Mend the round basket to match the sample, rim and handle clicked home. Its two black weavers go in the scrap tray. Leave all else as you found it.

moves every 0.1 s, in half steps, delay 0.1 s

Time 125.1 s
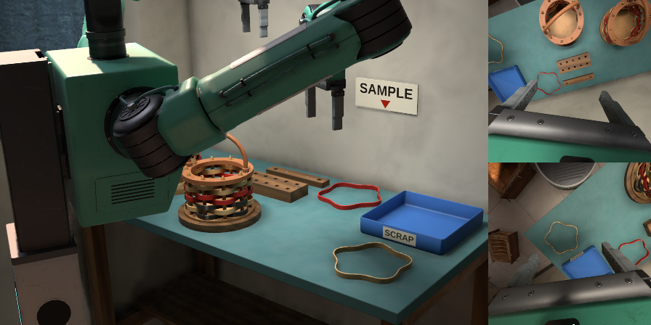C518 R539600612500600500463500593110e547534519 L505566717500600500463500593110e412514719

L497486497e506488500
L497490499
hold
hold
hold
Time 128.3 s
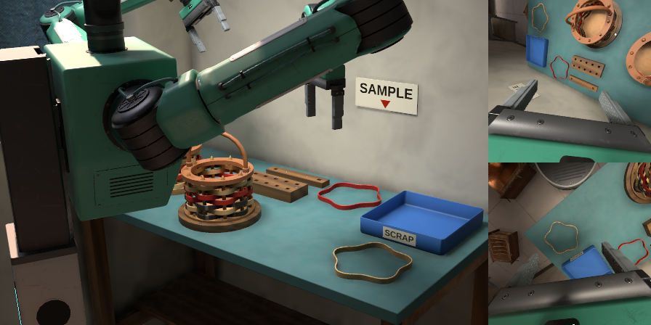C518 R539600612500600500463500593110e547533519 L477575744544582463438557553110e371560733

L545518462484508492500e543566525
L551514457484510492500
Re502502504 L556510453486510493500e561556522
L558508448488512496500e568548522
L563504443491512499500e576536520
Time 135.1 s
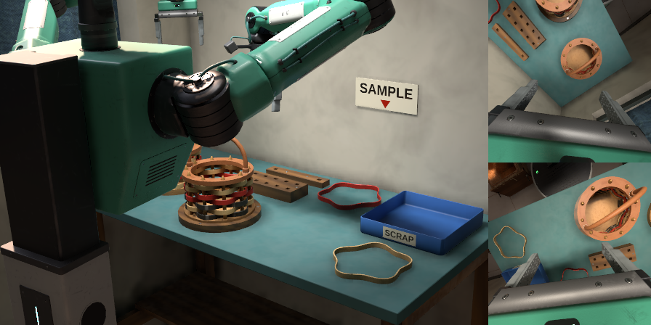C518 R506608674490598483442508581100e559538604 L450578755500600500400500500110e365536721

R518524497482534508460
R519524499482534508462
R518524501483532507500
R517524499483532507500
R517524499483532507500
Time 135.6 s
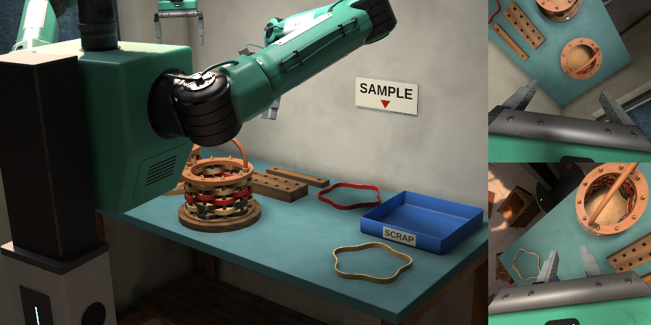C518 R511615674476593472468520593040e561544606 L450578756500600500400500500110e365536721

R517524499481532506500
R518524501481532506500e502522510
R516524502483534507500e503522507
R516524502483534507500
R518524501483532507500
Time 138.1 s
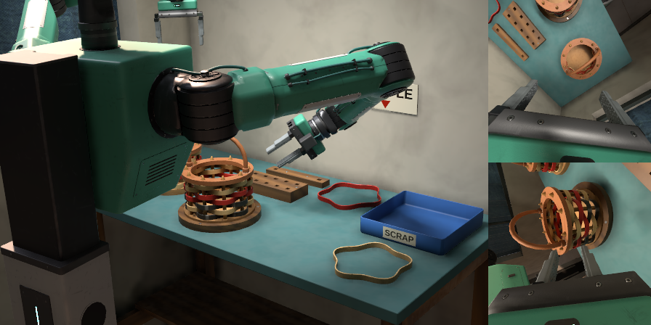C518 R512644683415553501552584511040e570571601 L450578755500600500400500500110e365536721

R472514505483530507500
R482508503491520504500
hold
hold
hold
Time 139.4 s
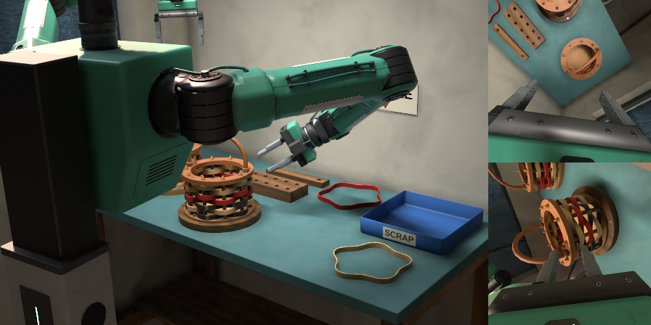C518 R506647684414550510550587494040e570572600 L451578755500600500400500500110e365536721

R470514502500498500500
R474512500
R476512499
R485508500
hold
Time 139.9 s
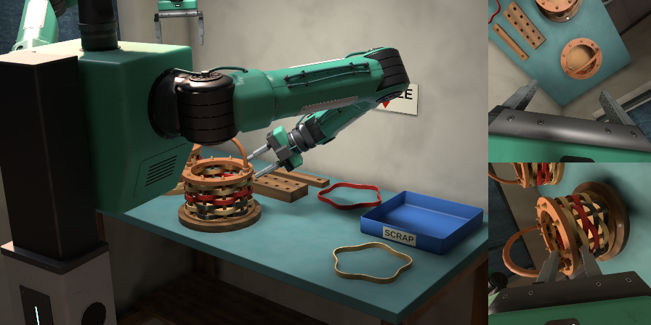C518 R497651685414550508550586495040e568575605 L450578755500600500400500500110e365536721

hold
R500498496502500499471
hold
R499498498500500500500
R501504497
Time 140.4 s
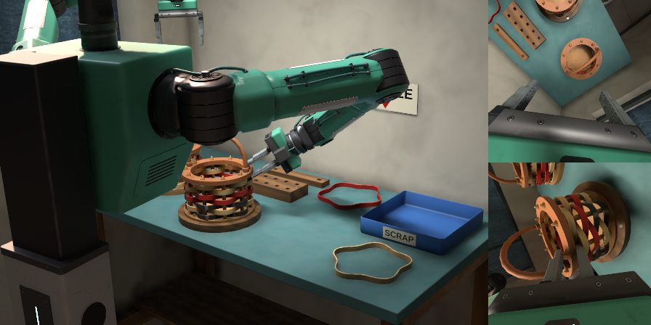C518 R497650685414550508550586496018e568574604 L450578755500600500400500500110e365536721

hold
hold
R501504497499500498490
hold
hold
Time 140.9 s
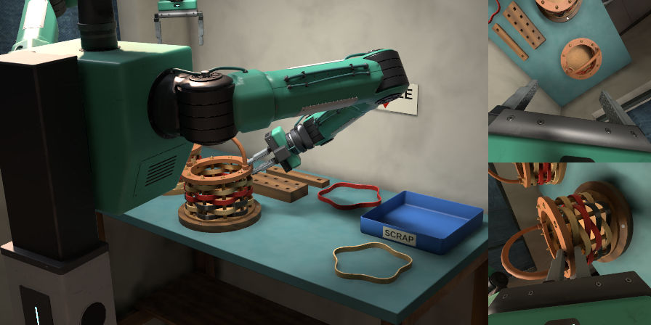C518 R496650686413549508549587496018e568575604 L450578755500600500400500500110e365536721

hold
hold
R501506497498500496523
hold
hold
hold
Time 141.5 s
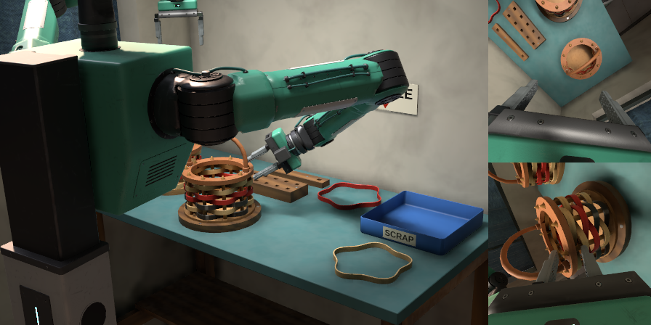C518 R497651686414550508549587495040e568575605 L451578756500600500400500500110e365536721

R511488495
R530474494
R536464494502496495500
R524462494508488488500
R505460496510480483500e487450516
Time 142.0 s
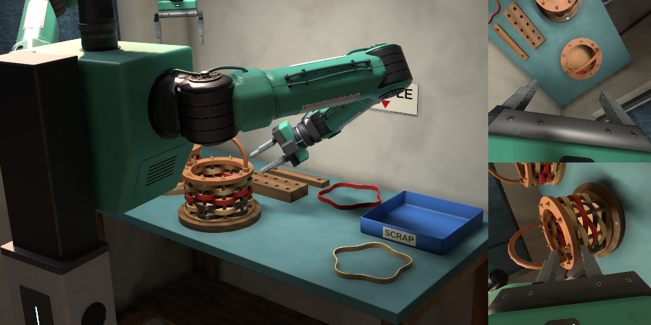C518 R502646685415552506552585497040e569572602 L451578755500600500400500500110e365536721

R491458495513474479500
R485458495514472477500
R484456498513472475500
R486456497512472476500
R486456497512472478500
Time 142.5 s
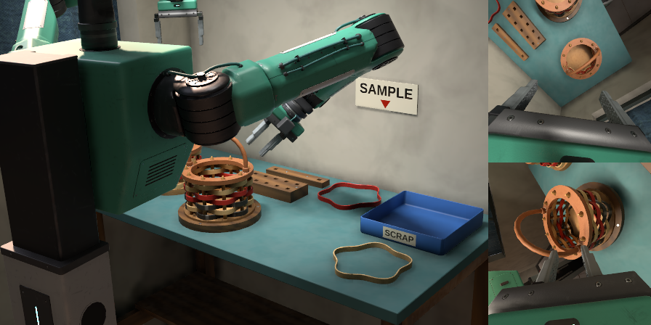C518 R500635684428569495567571522040e565557606 L450578755500600500400500500110e365536721

R486456497514472477500
R486454497514472477500
R487456499514472477500
R485460500512472478500e463448520
R482464499512472478500
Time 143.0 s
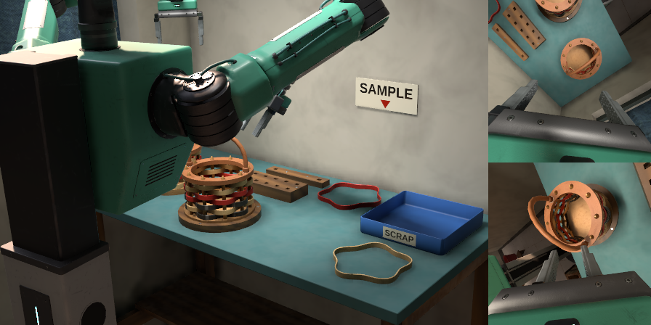C518 R496624684447584488571552548040e557542610 L450578755500600500400500500110e365536721

R477468501514472477500
R473472503514472477500
R470476502514472477500
R468484502514472477500
R464490502514472477500
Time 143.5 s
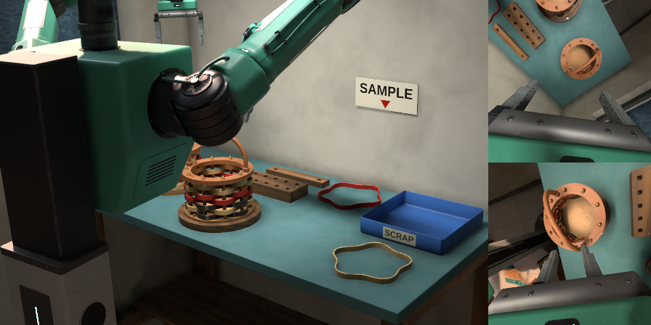C518 R489617685470595488564529571040e546528614 L450578755500600500400500500110e365536721

R460492504514472477500
R458494504514472477500e438464528
R461498505514472477500
R465504504514472477500
R471518503510478483500
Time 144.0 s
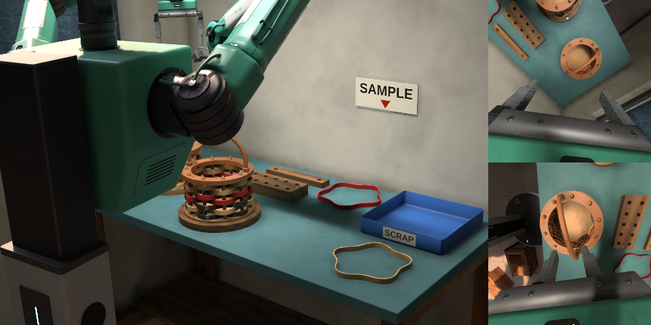C518 R479616687494600496546506588040e531518621 L450578756500600500400500500110e365536721

R480534500505490491500
R488548498503496497500
R497558497
R500546496
R500520496
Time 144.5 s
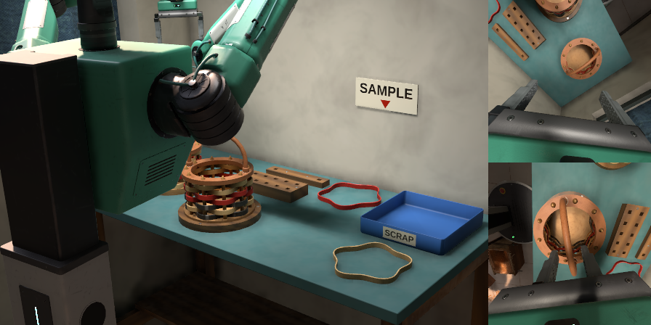C518 R475628688501600500539500592040e523520628 L450578756500600500400500500110e365536721

hold
hold
hold
R504500498500502500500
R506502498500504500460
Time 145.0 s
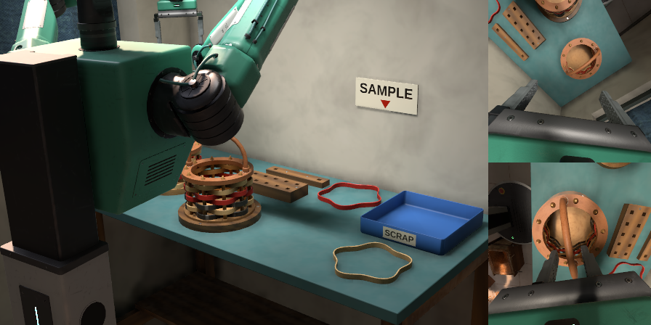C518 R475629687501600500539500592040e523520628 L450578755500600500400500500110e365536721

hold
hold
hold
R501496497
R501484497
R501470497e501490491
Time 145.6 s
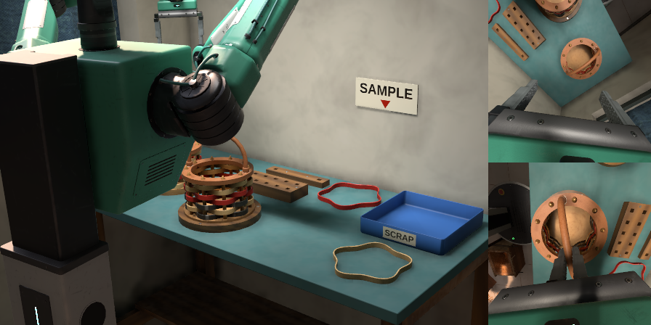C518 R475629688501600500541500591011e523520628 L450578756500600500400500500110e365536721

R500464496e499486487
R501462497e504490488
R507456506e508492488
R514452514e511496489
R525466524e512506497
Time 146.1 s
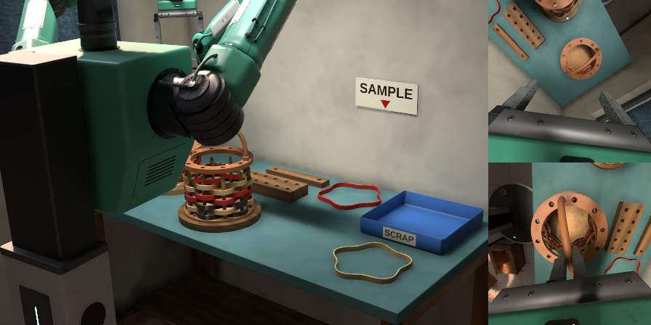C518 R476619689501600500541500591011e525516624 L450578755500600500400500500110e365536721

R533482532e513516505
R524492520e508514508
Re502508506
hold
hold
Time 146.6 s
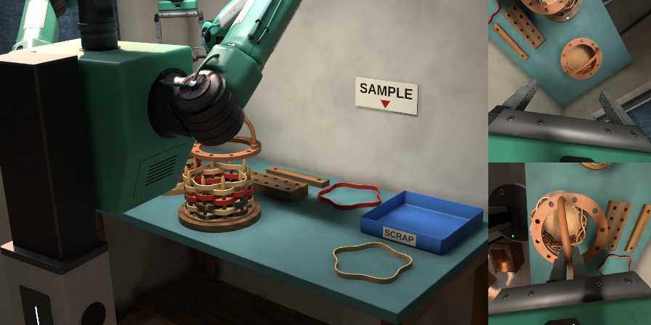C518 R481616694500600500541500591011e526518624 L451578756500600500400500500110e365536721

hold
hold
R503498497
hold
hold
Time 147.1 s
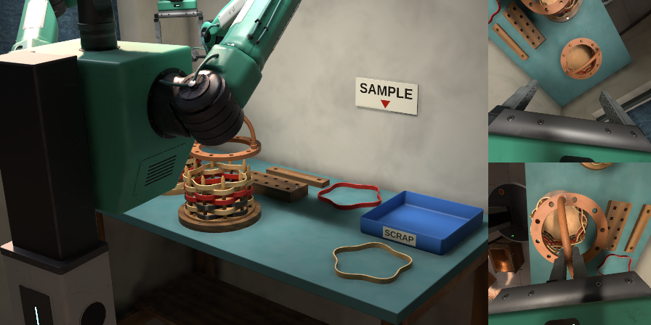C518 R481616694501600500541500591011e526518624 L450578756500600500400500500110e365536721

hold
R518500518500498500500
R541504541500496500500
R560506560500494500500
R568508569500494500500e510548528
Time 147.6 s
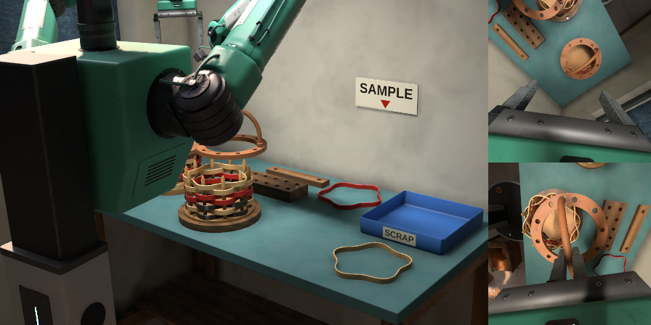C518 R487616700500600499539500592011e528521625 L450578755500600500400500500110e365536721

R569506573500494500500e505552533
R568508574502492499500e502556536
R566520570502492499500e499564539
R564536564502492499500e494574544
R553560554502492499500e494580542
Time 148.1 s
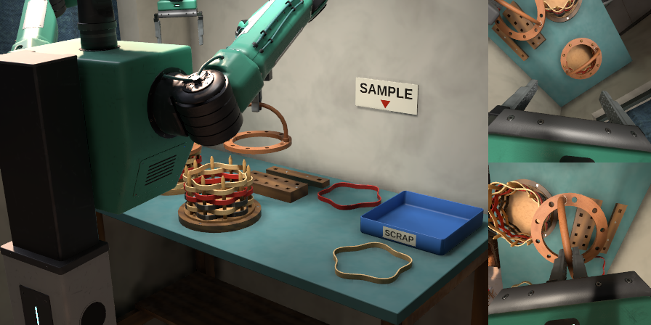C518 R505621720500600499533501594011e529535634 L450578755500600500400500500110e365536721

R538580540502492499500
R524592527502492499500e502596532
R518592516502492499500
R509582507500494500500
R503562501500496500500
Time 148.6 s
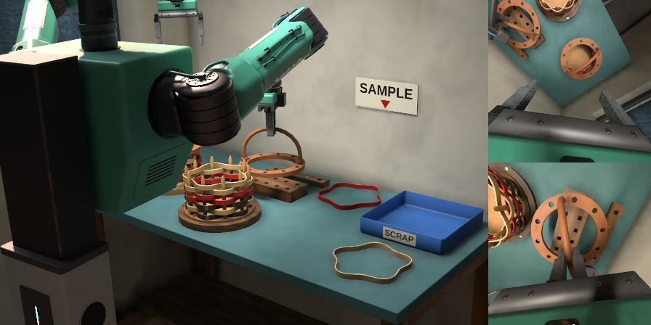C518 R514643730500600500526500597011e530556642 L450578756500600500400500500110e365536721

R499544498
R498528496
R500512496
R500502496
hold
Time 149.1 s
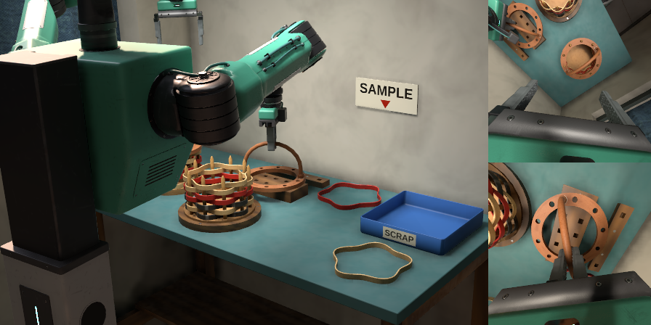C518 R514652730500600500525500597011e529564644 L450578755500600500400500500110e365536721

hold
R500500496500498500529
hold
hold
hold
R501482497
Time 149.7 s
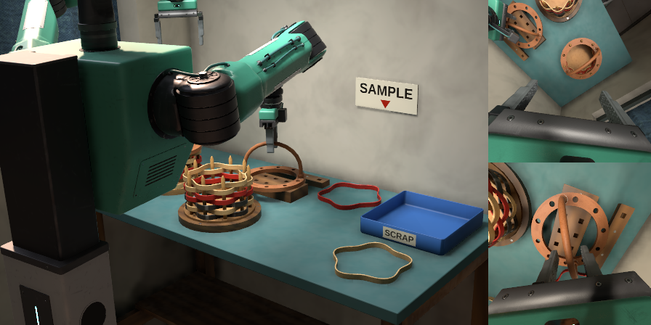C518 R514653730500600499524501597040e529564644 L450578756500600500400500500110e365536721

R501454497
R497432493
R493418483501496502500
R483434459501490502500
R468470429500488500500e528444464
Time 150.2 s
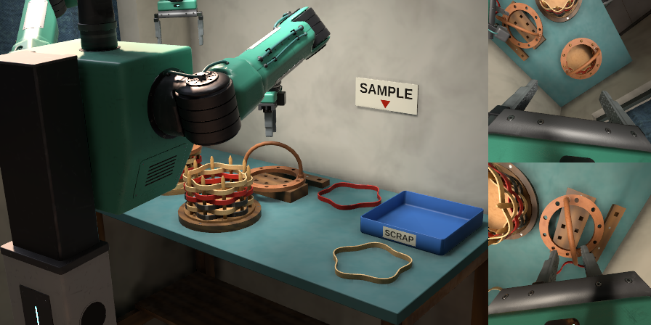C518 R513638728500600500522500598040e531556641 L450578756500600500400500500110e365536721

R457498407500488500500e531450461
R454508400500488500500e530458462
R456512399498488501474e527468465
R454512400498488501500e521470467
R454512400500488500500e516472472
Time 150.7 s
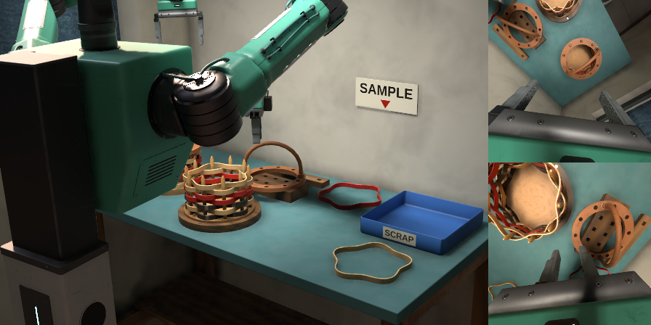C518 R502638704500600500510500599023e539542630 L450578755500600500400500500110e365536721

R454512400500490500500e512474476
R454512400499490503500e509476479
R454514400499488503500e504480483
R460512410498488501500e499482487
R466514423498492501500
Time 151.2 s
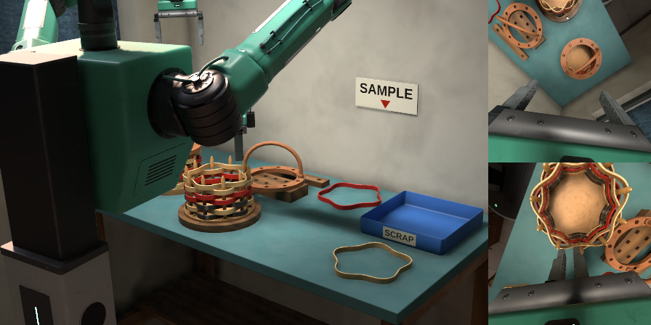C518 R489642677500600500500500600014e542533623 L450578755500600500400500500110e365536721

R477510449500494500500
R490504476
R499500492
hold
hold
R501510502
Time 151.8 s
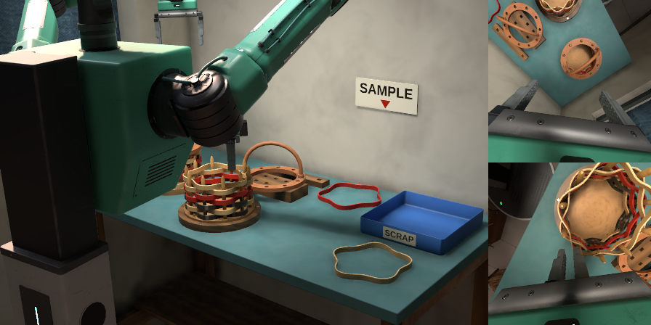C518 R486644669500600500496500600014e541530622 L450578756500600500400500500110e365536721

R502526504498498501500
R501540502
R501548497e508544520
R500544496e517552515
R500530496e515542509
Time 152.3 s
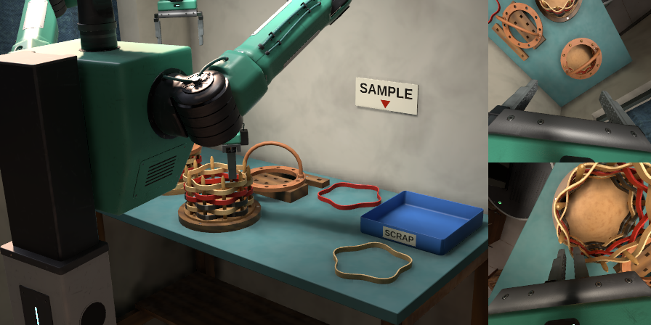C518 R486654670500600499495501600014e542539626 L450578756500600500400500500110e365536721

R501516497
hold
hold
hold
R499498498502500499500
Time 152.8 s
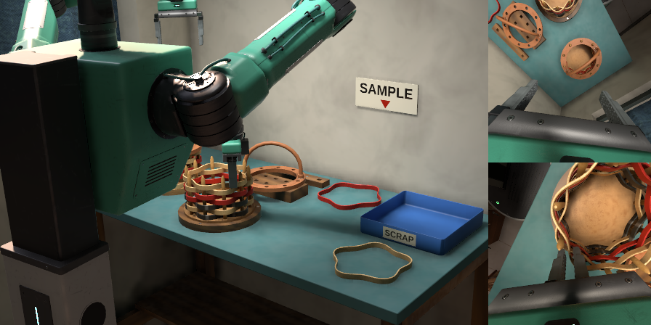C518 R486657670500600499495501600014e543542627 L450578755500600500400500500110e365536721

R499496498502500499486
hold
R498498496
hold
R501494497
